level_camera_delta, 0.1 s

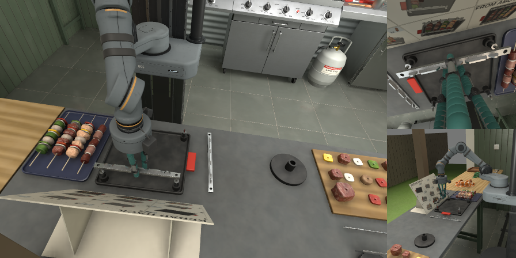R -120 603 378, 0 100 0, -90 0 -43, 25. Base. Camera 1499, 7 73 67, 100 -9 0

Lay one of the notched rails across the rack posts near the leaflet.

R500499501499500500489 B500500500
